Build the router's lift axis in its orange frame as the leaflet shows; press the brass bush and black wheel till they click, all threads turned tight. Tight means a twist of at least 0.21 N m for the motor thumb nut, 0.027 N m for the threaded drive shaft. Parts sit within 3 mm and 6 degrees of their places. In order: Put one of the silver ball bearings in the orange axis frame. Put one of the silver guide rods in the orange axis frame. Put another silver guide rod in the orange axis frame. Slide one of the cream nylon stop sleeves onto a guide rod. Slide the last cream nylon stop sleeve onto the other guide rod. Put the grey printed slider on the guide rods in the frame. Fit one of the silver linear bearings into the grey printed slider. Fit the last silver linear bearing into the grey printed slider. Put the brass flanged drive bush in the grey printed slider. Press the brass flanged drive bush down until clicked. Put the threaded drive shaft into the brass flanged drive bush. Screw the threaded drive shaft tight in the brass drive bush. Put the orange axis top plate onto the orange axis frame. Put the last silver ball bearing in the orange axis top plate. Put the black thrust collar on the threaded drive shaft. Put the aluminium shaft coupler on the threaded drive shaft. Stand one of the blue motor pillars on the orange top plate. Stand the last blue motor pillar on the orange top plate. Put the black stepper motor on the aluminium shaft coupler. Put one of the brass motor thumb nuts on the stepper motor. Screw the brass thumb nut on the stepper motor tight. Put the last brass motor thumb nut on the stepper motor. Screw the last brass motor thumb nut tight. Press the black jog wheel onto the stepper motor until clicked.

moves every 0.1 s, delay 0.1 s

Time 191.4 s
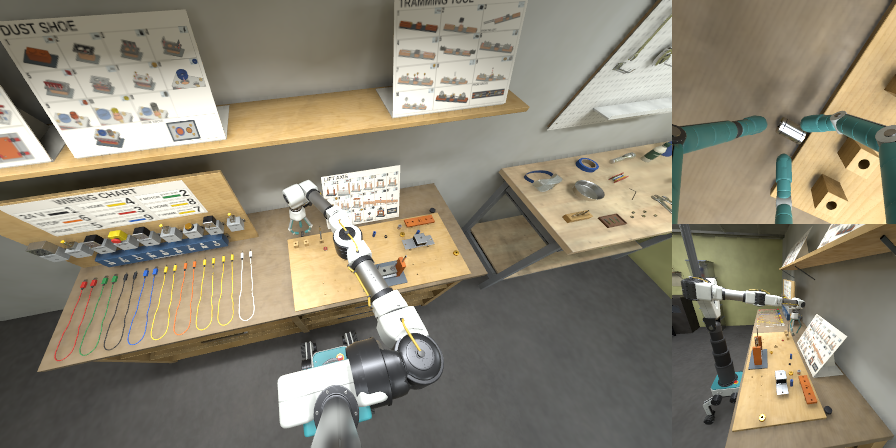C557 R451765408500600499520500402037t500475699i521512699m479512699e509675340

R501511498
hold
hold
hold
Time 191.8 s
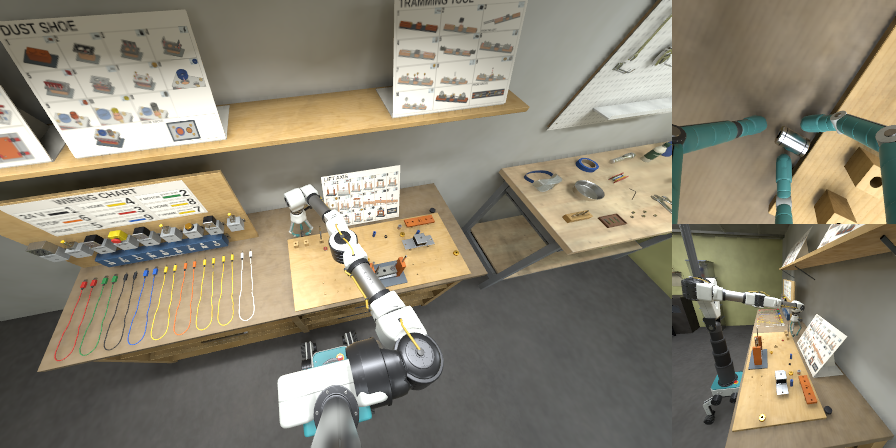C557 R451770408500600500521500402037t500475699i521512699m478512699e506678338

R500498497
hold
Rt500505500i497498500m504498500
hold
Rt500505500i497498500m504498500
Rt500505500i497498500m504498500
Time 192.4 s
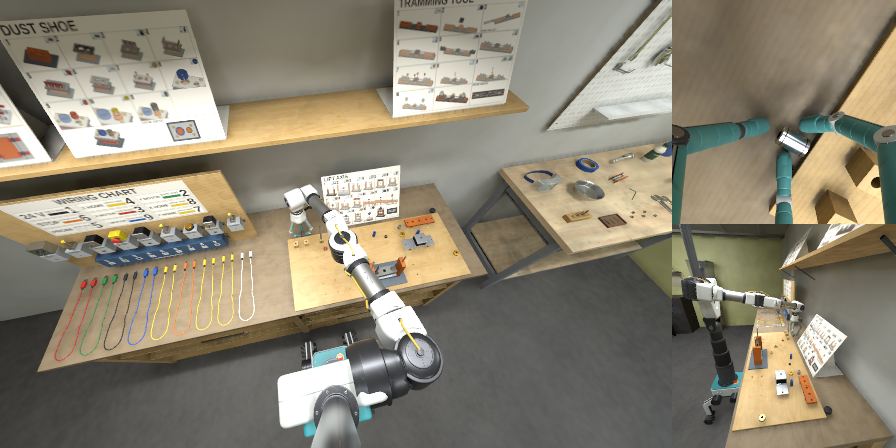C557 R451770408500600500521500402030t500479699i519511699m481511699e506678338

Rt500505500i497498500m504498500
Rt500505500i497499500m504498500
R500494497t500505500i497499500m504498500
R500488497t500505500i497499500m504498500
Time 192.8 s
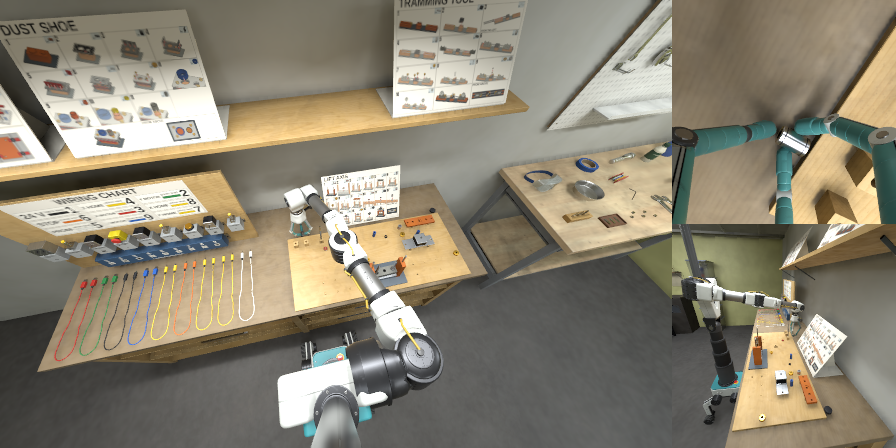C557 R451770408500600500521500402020t500485699i516509699m486508699e506678338

R500482498t500505500i500501500m500499500
R501480497t500502499i495498499m505497498
R501484497t500505497i490495496m510494495
R501489497t500507496i486492495m514492494
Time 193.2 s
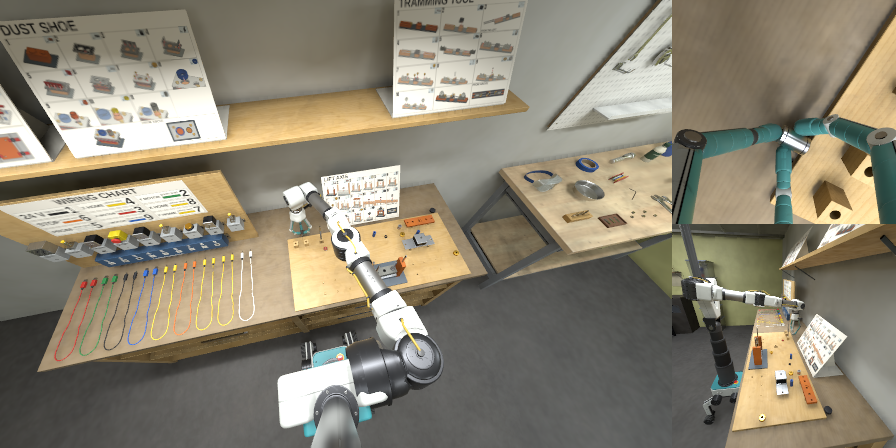C557 R451766408500600500520500402015t500491699i515509699m487507700e508676340

Rt500507497i487494495m514494495
hold
hold
R501488496t500505499
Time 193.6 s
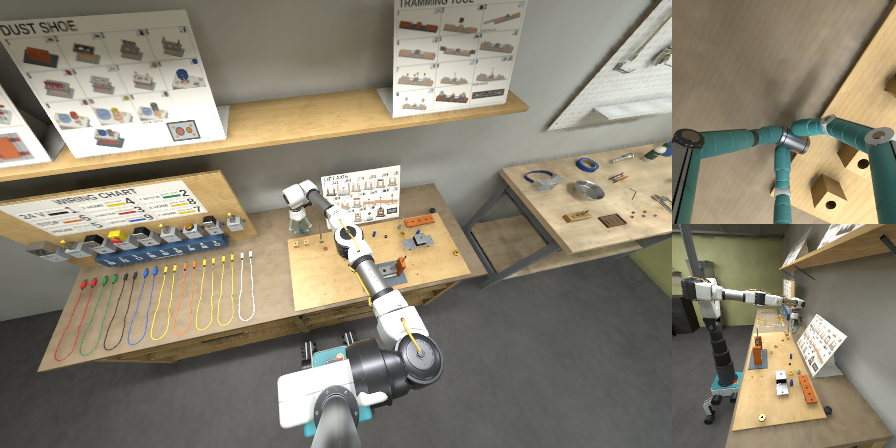C557 R451763408500600500521500402011t500493697i514506698m488505699e510674341

R502478493500498499500i487496496
R505473487500487499500
R507476481500474500500
R510483476500463500500
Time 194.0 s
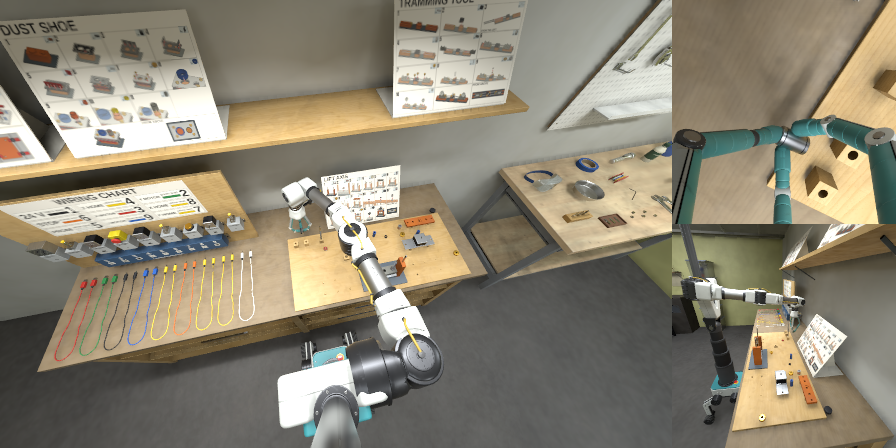C557 R452758406500600500524500403011t500493697i514507699m488505699e515671343

R511489472500456500500
R511493469499453500500
R512495467499452500500
R513496467499452500500
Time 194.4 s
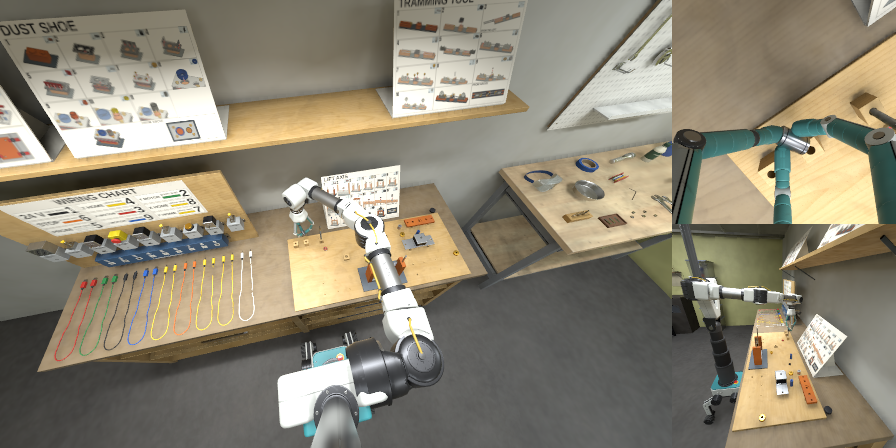C557 R455754398500600501566500425011t500493697i513507699m488505699e528667347

R513496467499452500500t500504499m515495495
R513496467499453500500
R512496467499453500500
R512497468499452500500e524494501
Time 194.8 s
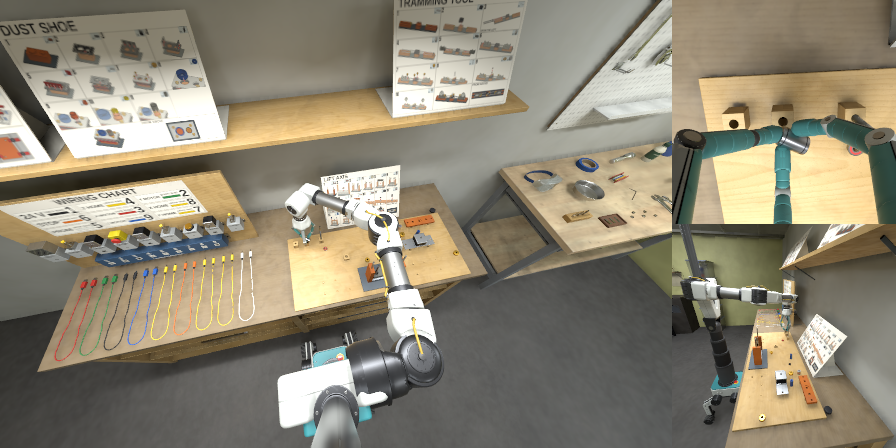C557 R460753387500600500596500471011t500493698i514507699m488506699e539666349

R512498468500452500500
R512500470500452500500i486496496m515495495
R511502473500453500500
R509506476499453500500
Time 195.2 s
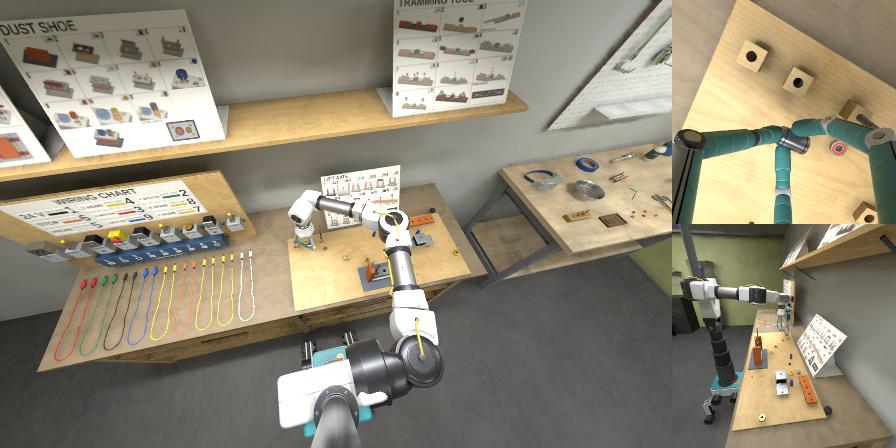C557 R464753377500600501596500526011t500493698i514507699m488506699e548664349

R508511479499456499500
R507522480499469499500
R507531481
R505532485
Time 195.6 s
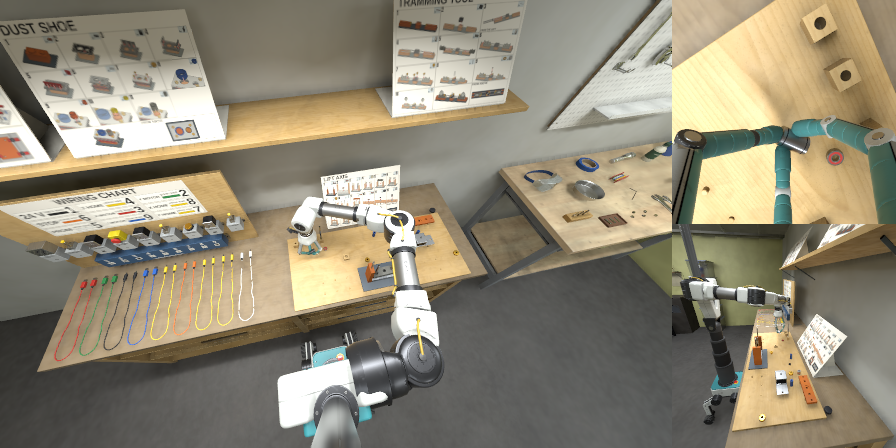C557 R467756370500600500572500569011t500494698i513507699m488506699e552665349

R502525491
R500515496
Rt500503499i485496494m516495494
hold
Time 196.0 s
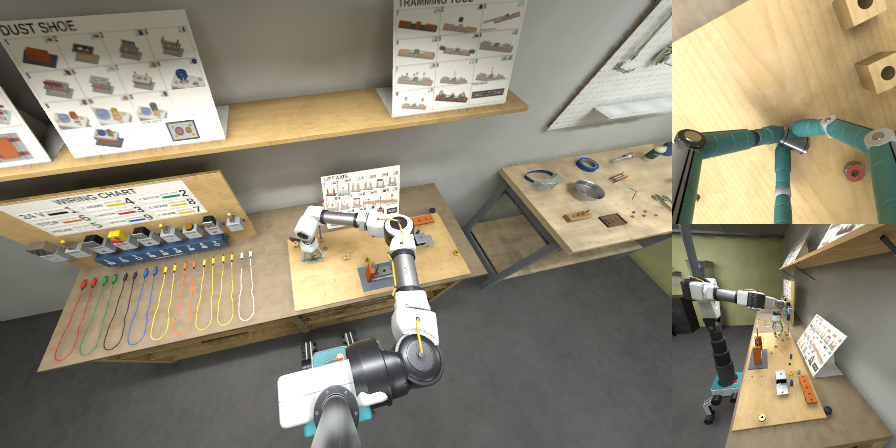C557 R468766366500600500569500573011t500494698i513507699m488506699e552670348

hold
Rt500502499i486496495m515496495
hold
hold
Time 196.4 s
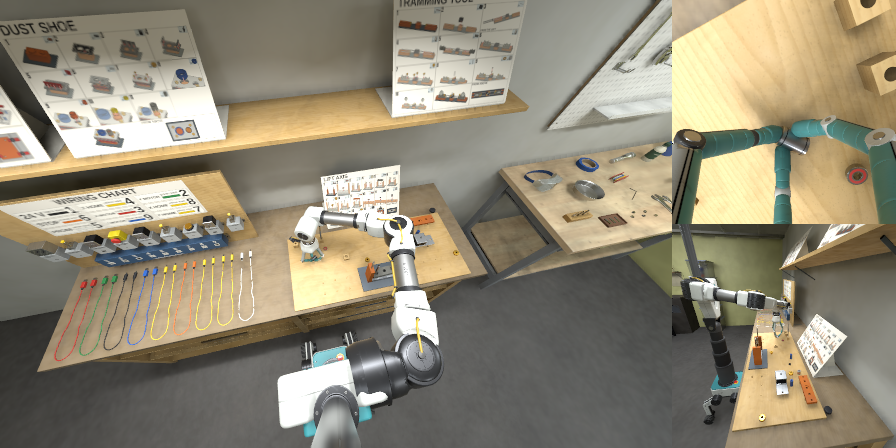C557 R468766366500600500569500573011t500493698i513507698m488505699e552670349

R499500500
R499500500501499500500
hold
hold
R499499499500500500500
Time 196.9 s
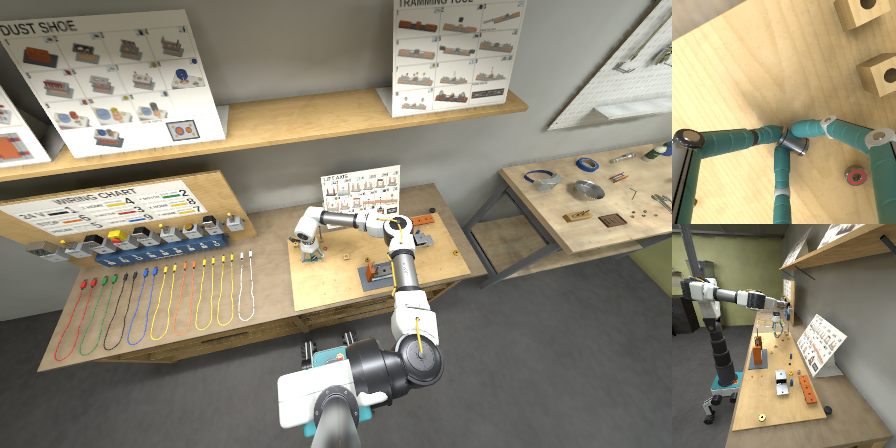C557 R468767367500600500568500573011t500492698i513507698m487505699e552670349

hold
Rt500502500i490497497m512498496
Rt500501500i497499499m504499499
Rt500499500i501500500m499500500
Ri501501500m499501500
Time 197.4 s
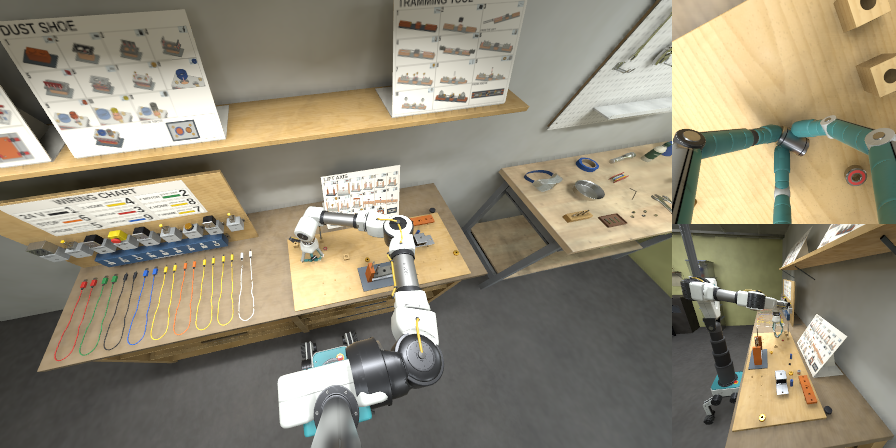C557 R468767367500600500568500573012t500492698i513507698m487505699e552670349

R500499499t500498500i501501500m499501500
Rt500498500i502501500m499501500
Rt500492500i505503500m496503500
Rt500488500i508505500m493505500
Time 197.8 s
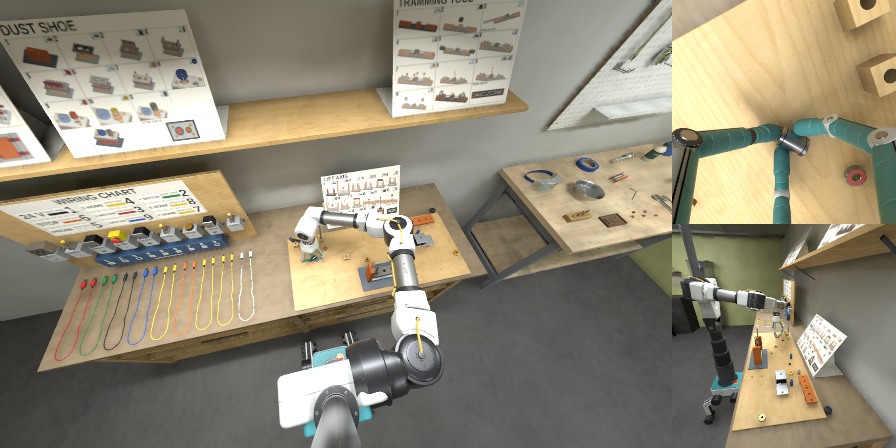C557 R468767367500600500568500573017t500490698i515508699m485506699e552670348

Rt500489501i506504501m494505500
Rt500493501i502501501
hold
Rm500501500
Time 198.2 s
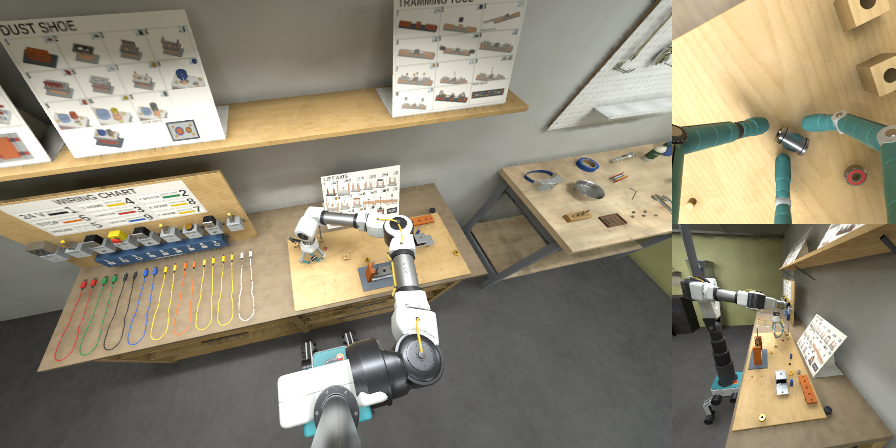C557 R468767367500600500568500573037t500476699i522513700m478512699e552670348

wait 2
R499497499
R499487499
R499477499
R499472499
R499474498
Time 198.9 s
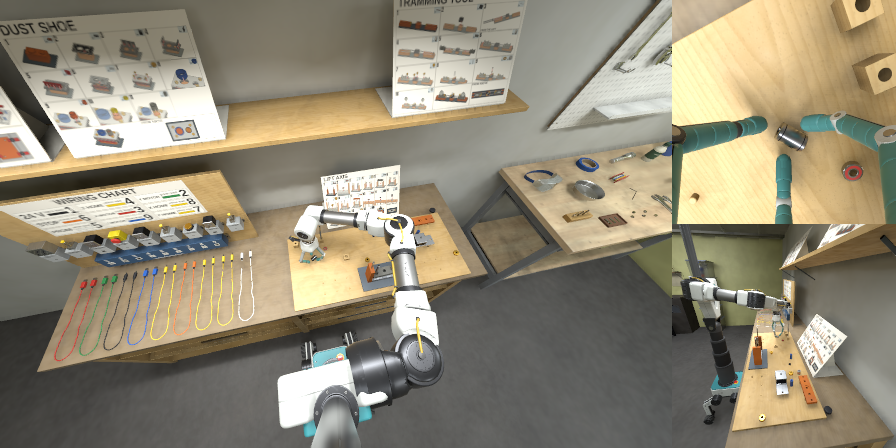C557 R468763367500600500568500573037t500475699i522512700m478512699e553669349

R499482498
hold
hold
hold
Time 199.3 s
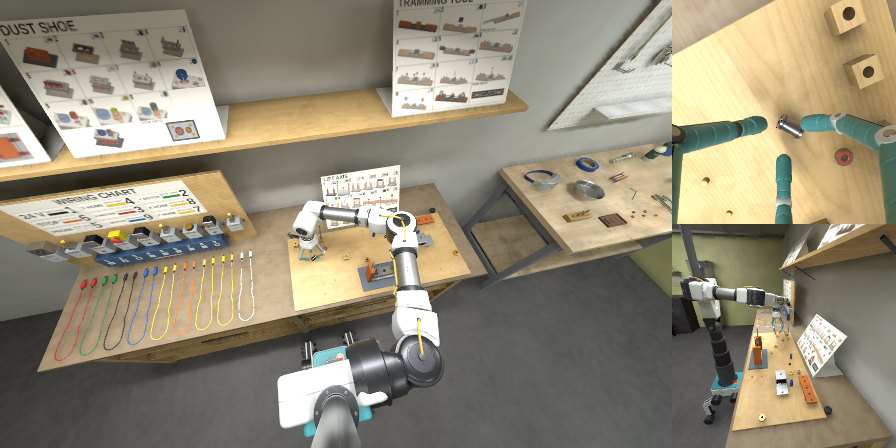C557 R468757367500600500568500573037t500475699i522512700m478512699e553666349

hold
R499499497504505501500i498499500m501500500
R498500494508511502500t500505499i493496498m507496498
R496500491515519503500t500501500i498499500m501499500
R493501488521525503500t500502500i497499500m502499500
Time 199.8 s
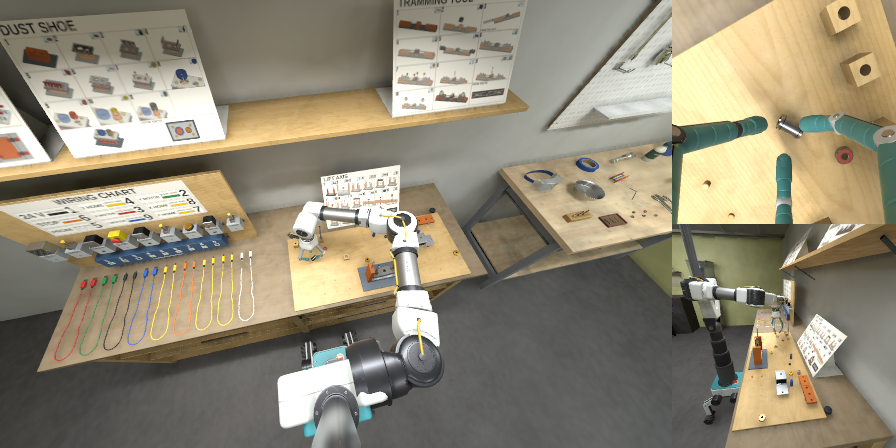C557 R468757366499600504572498570032t500477699i519511699m480511699e554665349

R490502486526530501500t500499501i502502501m498501501
R488503485528533499500
R487503485529534496500
R486503487529535494500
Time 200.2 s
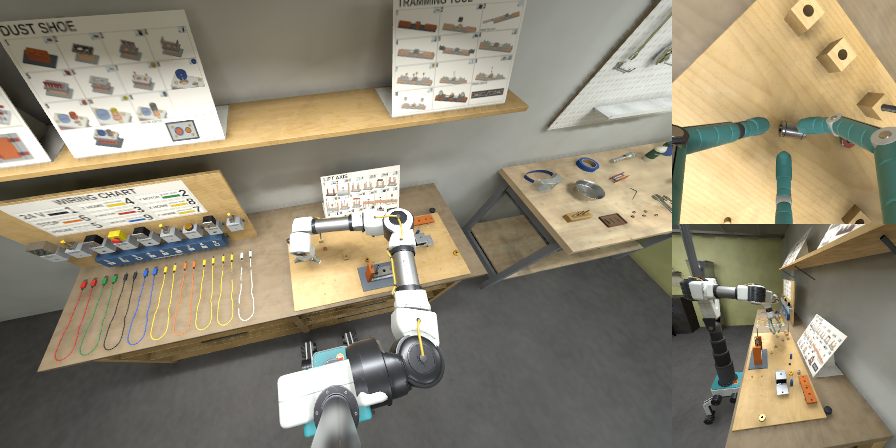C557 R466758364503595530590484541031t500477699i518511699m481511699e548662350

R486503488528535491500
R486503489526534489500
R487503489523530488500e417511476
R488503491519525488500e428507474
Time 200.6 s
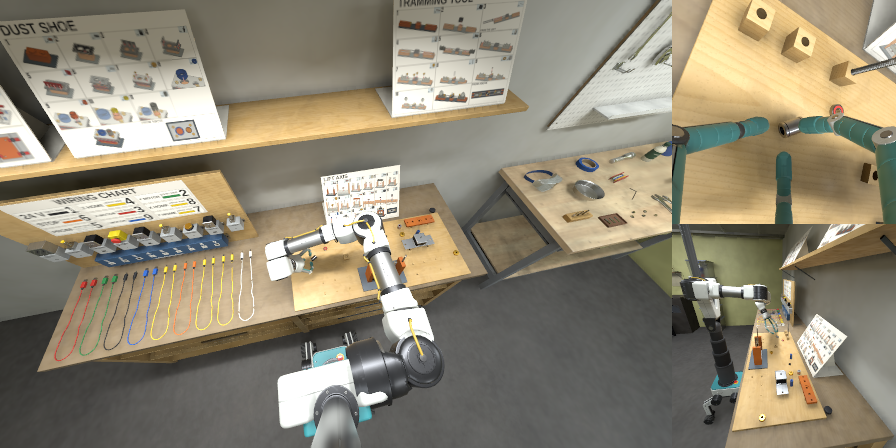C557 R464758362528581552595470496032t500477700i519511699m481511699e522665347

R491501494514519490500
R494500496509513493500
R497500497505508496500
hold
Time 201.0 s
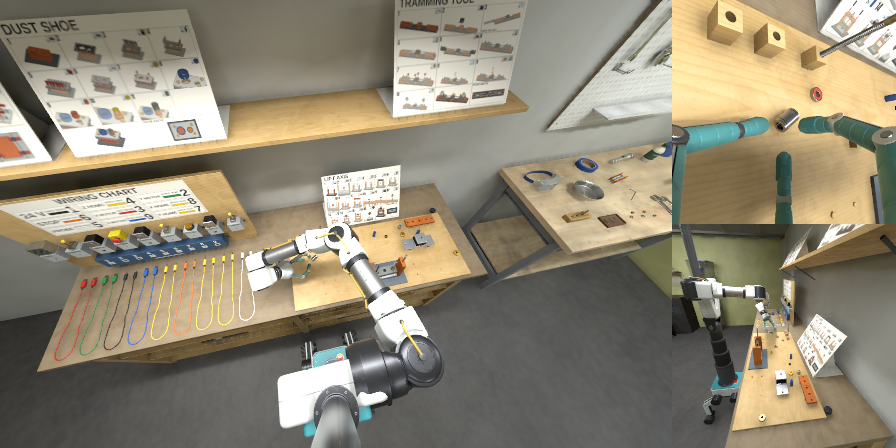C557 R463758361550566556586463467032t500477700i519511699m481511699e503668339

hold
hold
hold
R506504505
R511510510
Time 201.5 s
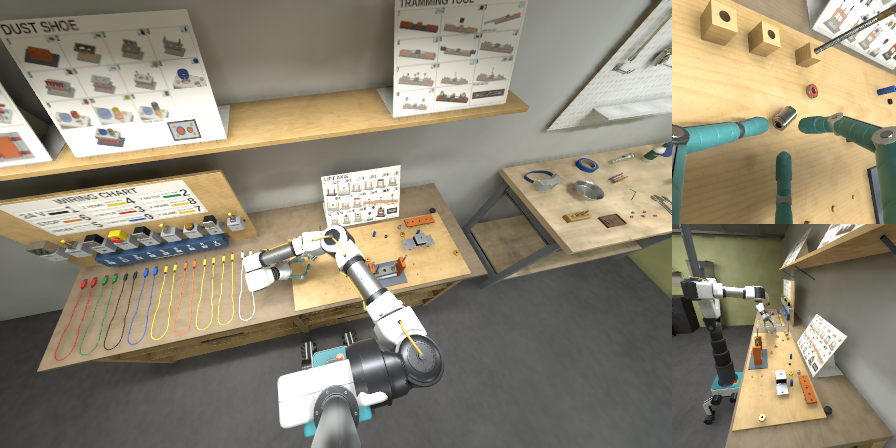C557 R463759360553564555585462463032t500477700i519511699m481511699e501669338

R514514513
R513515512
R511514511
R509513509
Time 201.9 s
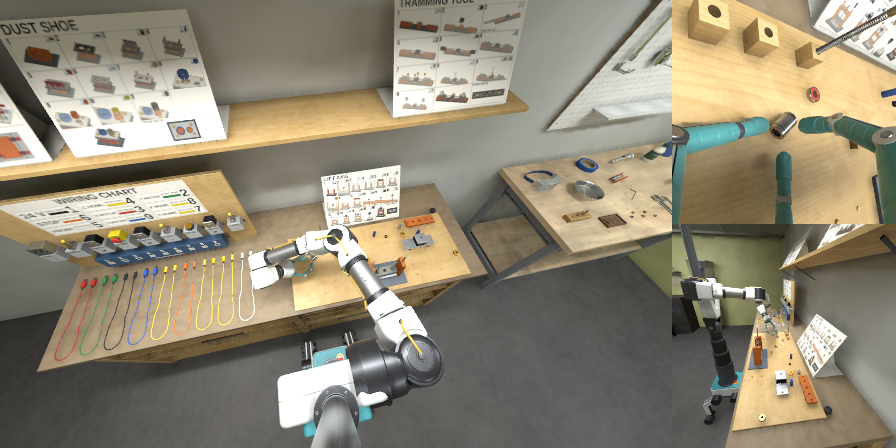C557 R466763364553564555585462463032t500477700i519511699m481511699e503670339

R506508505
hold
hold
Rt500502500i498498500m502499500
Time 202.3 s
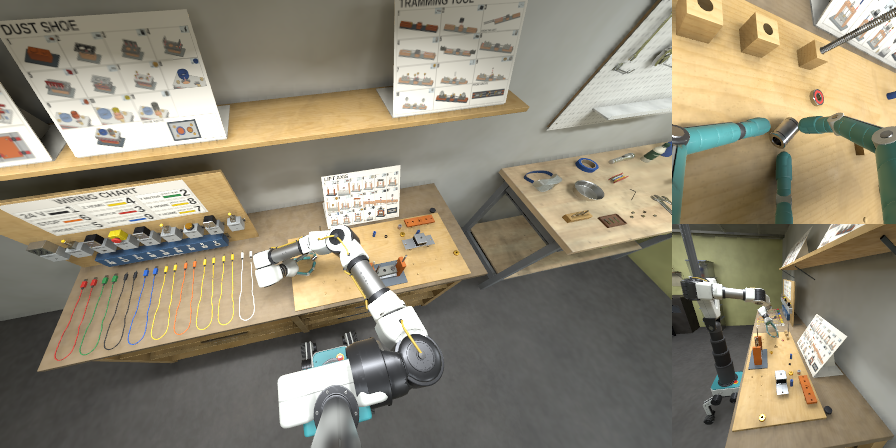C557 R468766367553564555585462463031t500478699i519511699m481511699e505672340

Rt500507500i493496500m506496500
Rt500500501i499499500m501499500
Rt500505499i492495498m507496498
Rt500510497i486492495m514492495
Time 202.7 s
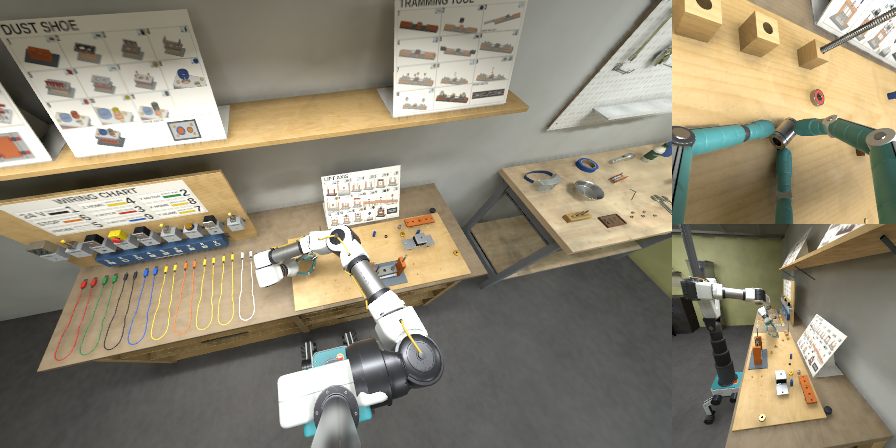C557 R469766367553564555585462463021t500483699i515509700m485509699e505672340

R500500500t500514496i483490494m517490494
Rt500508498i493496498m509493497
Ri493495497m509492496
R500498499t500509497i491494496m511490495
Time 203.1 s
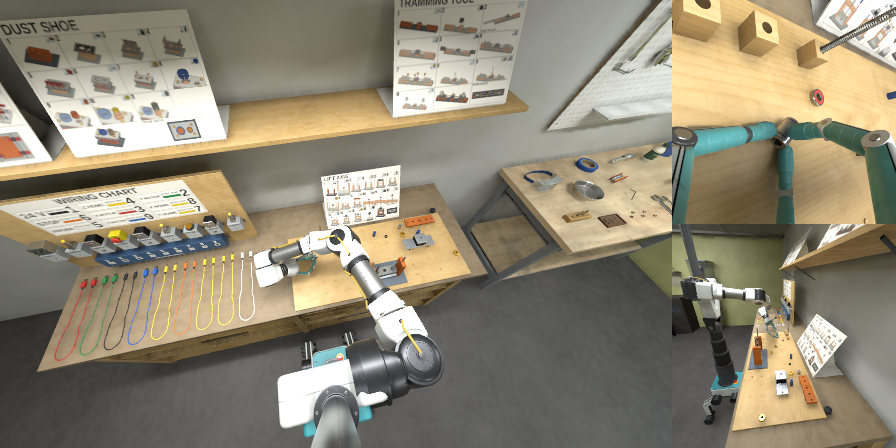C557 R469766367553564555585462463014t500486698i509506698m488509698e505672340

R500492499499500501500t500510497i490493496m513489495
R500486500498500502500t500511496i489493495m514489494
R501482500492500508500t500507498i496498499m509492497
R502482501486500514500i498500500m508491497
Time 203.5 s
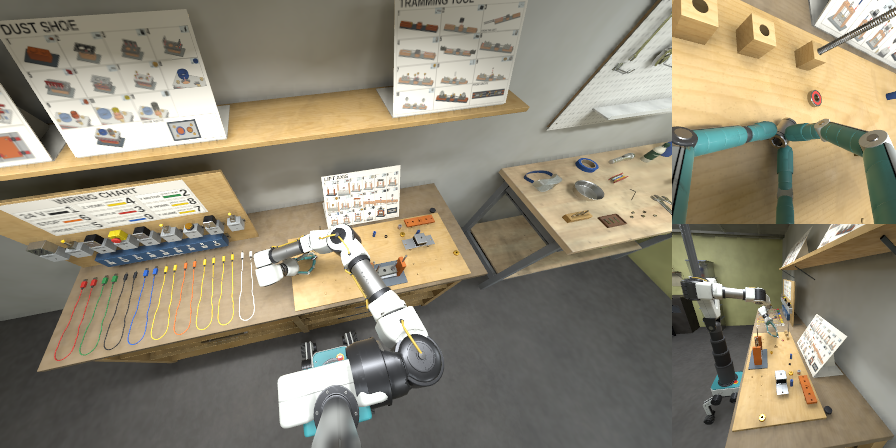C557 R469764367552565555585462463011t500486698i507503697m488508698e506670340

R503482503480501520500t500508498m509490496
R504482503476501523500t500509497i495497498m511488494
R504481504475500524500t500511496i493496497m513487493
R505481504475500525500i492496497m514487493
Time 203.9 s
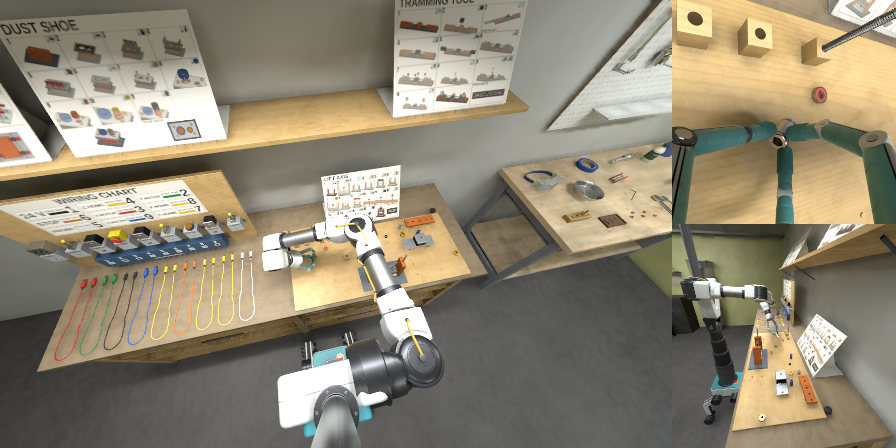C557 R469760367538584539591472470012t500486699i507504697m488508699e523665347

R504483504476500524500i493497497m513487494
R504485504477500523500
R503487503481500519500t500509497i496498499m510488495
R502491502486500514500t500511496i495497498m512486493
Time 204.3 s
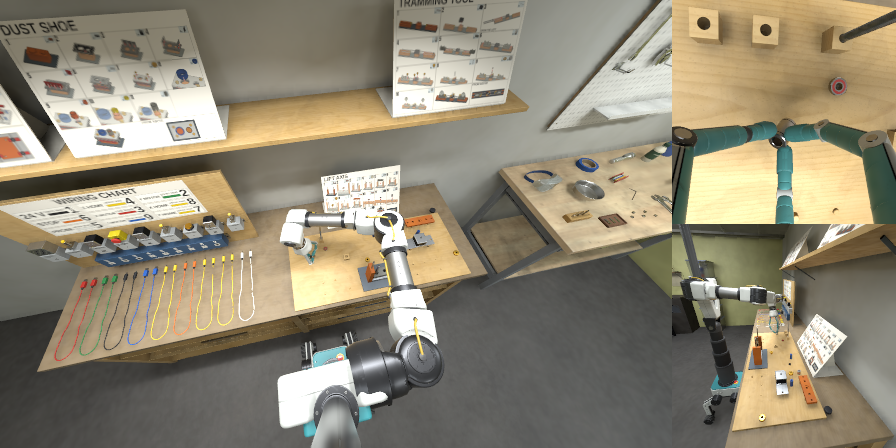C557 R468756366513598513596491475011t500486698i506504697m488508698e546665349

R500494501492500508500t500510497i497499499m510487495
Rt500508498i499500500m508489496
Ri500501500
hold
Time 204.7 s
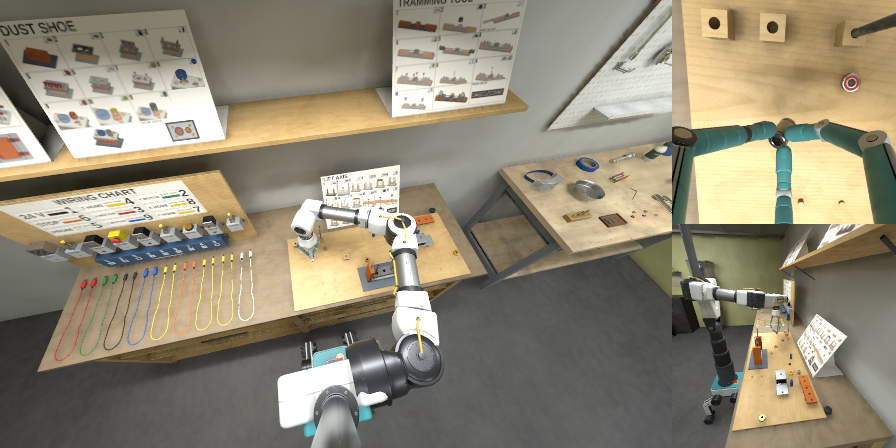C557 R467754366500600500597500476012t500485699i507504697m487507699e553668349

Rt500509497
hold
R501500500498500503500
R504503502495500507500
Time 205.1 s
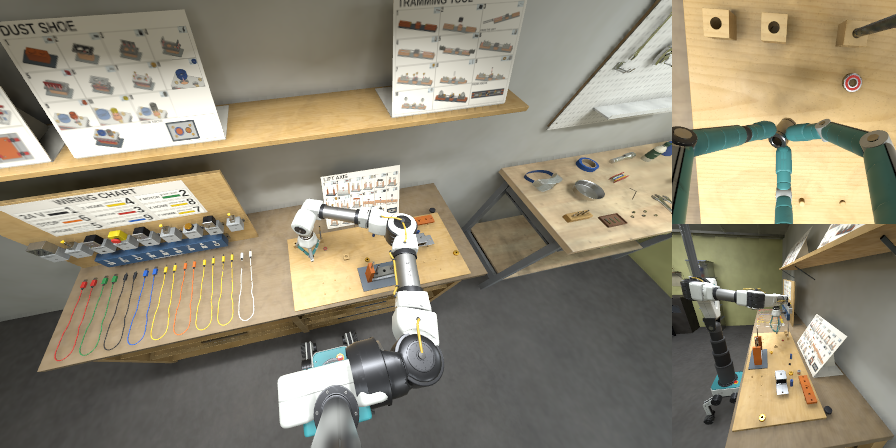C557 R467754366500600500597500476013t500485699i507505697m487507699e554668349

R508507505492500512500
R510510507489500516500i500499500m509489495
R511511508487500518500
R510511508487501518500
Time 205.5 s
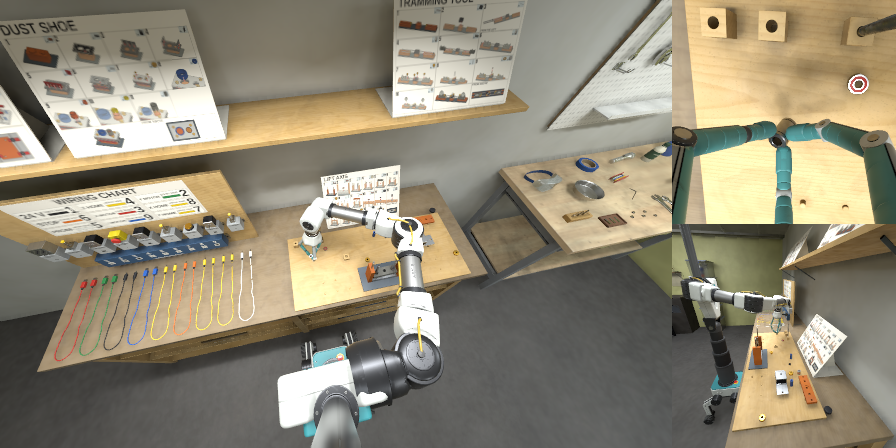C557 R469756367489599492597509476013t500485699i507504697m487507699e562673347

R508511506490501515500
R505511504493500511500t499509497i500500501m510489495
R503511502496500506500
R500510501
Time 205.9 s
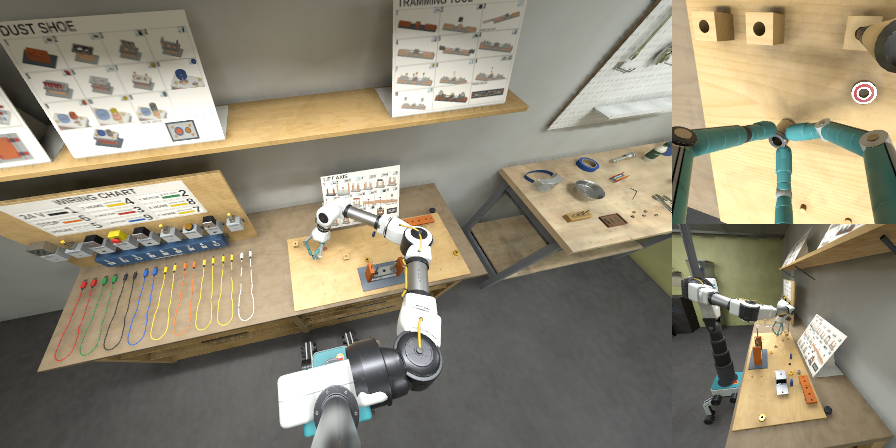C557 R470760369472594479594522473013t500485699i508504697m488507698e570681343

R500508499
R499504498
hold
hold
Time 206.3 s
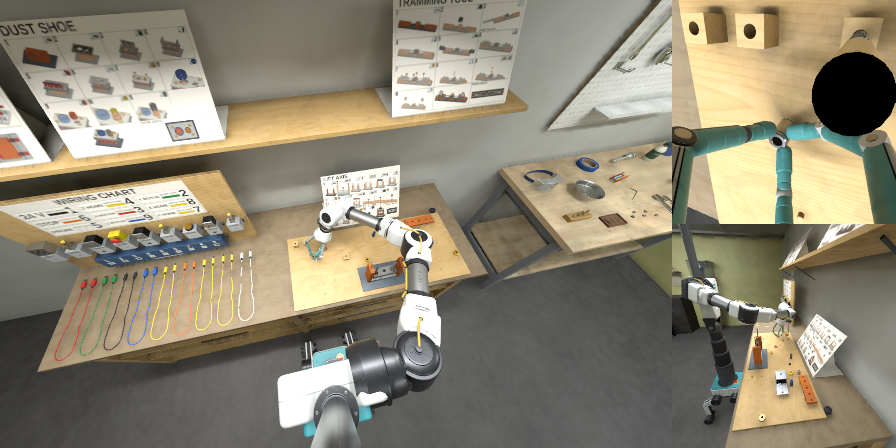C557 R471762369469593478593524473013t500485699i508505698m488507698e570684342

hold
Rt500507498m507491497
R499499499t500502499m502497499
Rt500499500i501500500m499500500
Rt500499500i502501500m499501500
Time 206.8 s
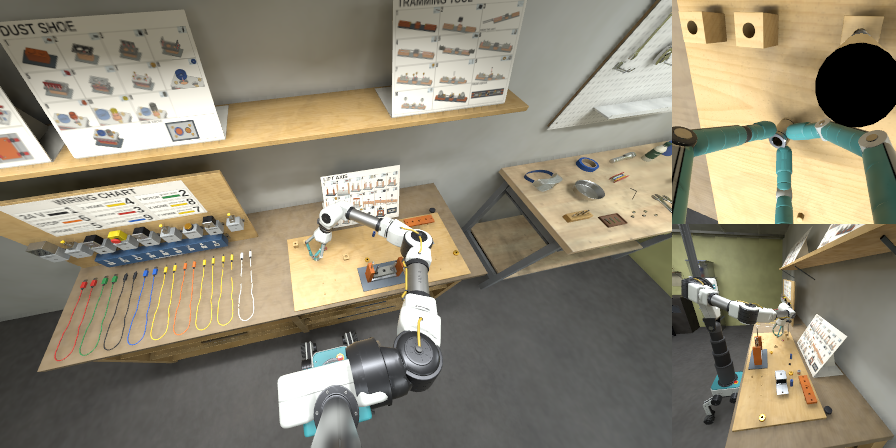C557 R471763369469593478593524473014t500485699i508505698m487508699e570684342

Rt500498500m499501500
Rt500498500i503502500m498501500
Rt500494500i507504500m495502500
Rt500494500i509506501m494503500
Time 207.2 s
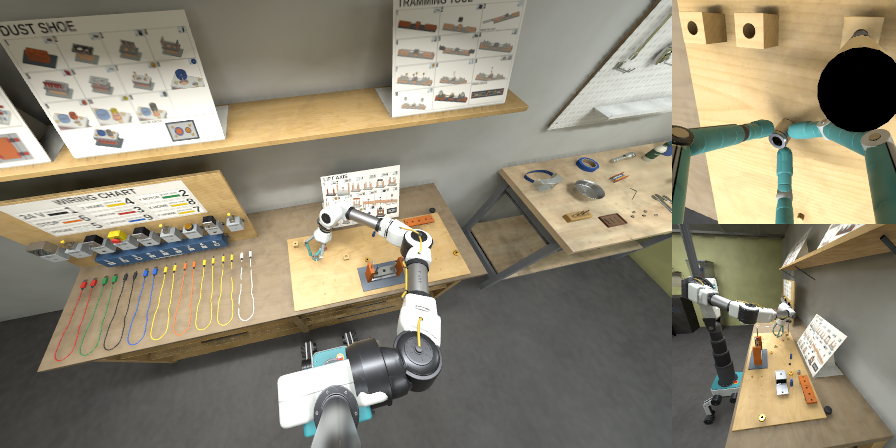C557 R471763369469593478593524473019t500482699i511506698m485509699e570684342

Ri508505501
Rt500498501
hold
hold
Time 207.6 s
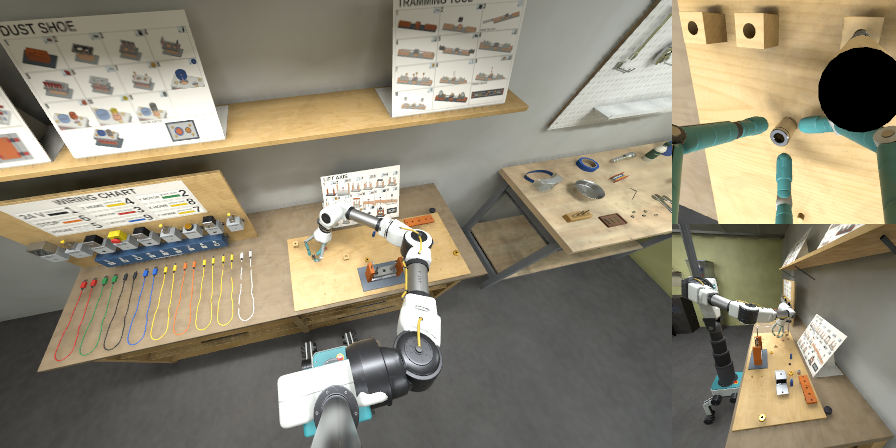C557 R471763369469593478593524473035t500476700i520512699m480512699e570684342

R500498499m499500501
R502492501
R504485502
R506478504
R507474504
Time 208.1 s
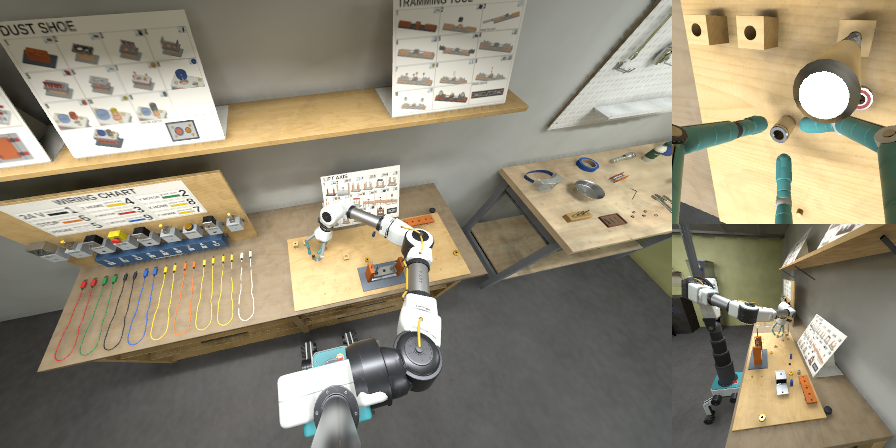C557 R472760370469593478593524473036t500476700i520512699m478512700e571683342

R507476504
R505482503
R503489501
hold
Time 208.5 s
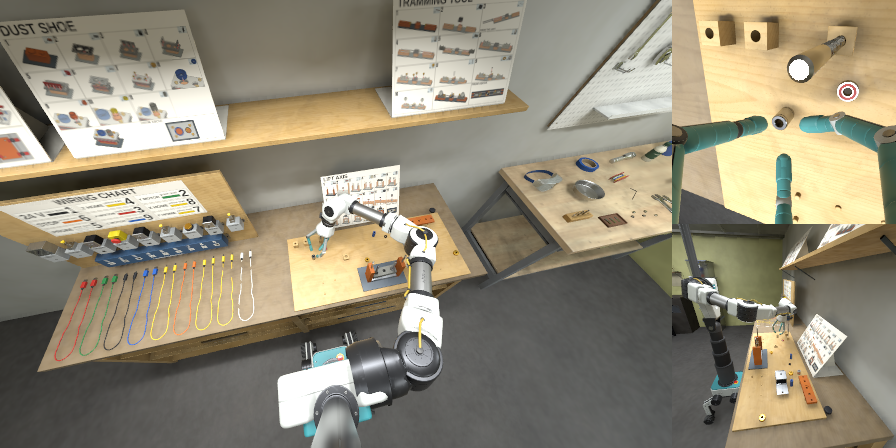C557 R474753372469593478593524473036t500476700i520512699m478512700e573680343

hold
hold
hold
R496497497503499496500t500503499i498499500m504498499
R492495495506499491500t500507498i492496498m509495497
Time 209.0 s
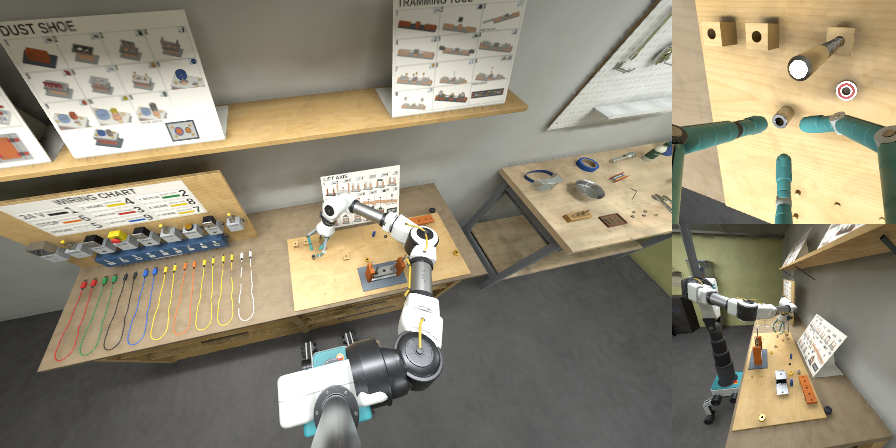C557 R474752372470593478593524473036t500476700i520512699m479512700e573679343

R487492493509498486500t500502500i498499500m503498499
R486491492511499483500t500498501i502501501m498501501
R487492493510499484500t500497501
R491494494508499488500
